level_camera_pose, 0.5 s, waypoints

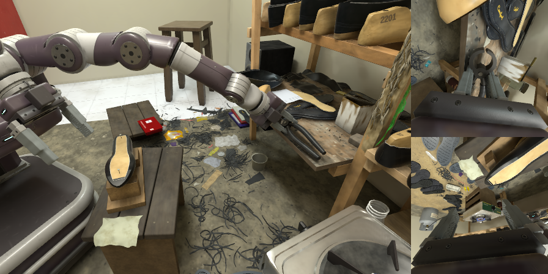R -293 271 391, 55 82 -17, 26 3 97, 94. L 248 378 615, 77 62 14, 60 -78 16, 29. Camera 785, -2 56 83, 100 3 0
R427568348555582483526503597094 L562594404577562514560422516029

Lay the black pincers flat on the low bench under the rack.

L563595404577562513560422516044
